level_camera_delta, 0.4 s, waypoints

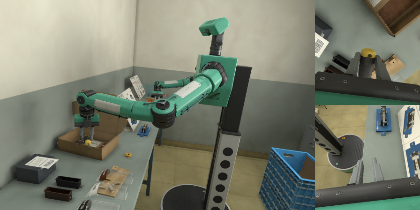R 39 461 1711, 5 67 -74, -100 1 -6, 19. L -314 447 876, -3 100 5, 92 1 39, 33. Base. Camera 623, 3 27 96, 100 -9 0

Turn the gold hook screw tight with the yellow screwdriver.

R500500500500500500500 L501496500520500508495 B500500500
